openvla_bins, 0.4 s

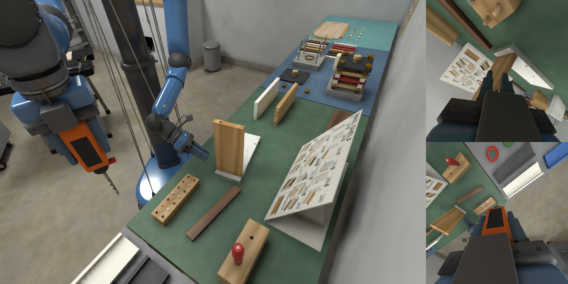R -223 13 398, 7 72 69, -88 38 -30, 46. L -31 51 867, 81 55 19, 6 -40 92, 20. Base. Camera 1557, -7 -71 -70

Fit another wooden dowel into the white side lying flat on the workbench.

128 128 128 128 128 128 100 114 146 128 105 38 176 55 128 128 128
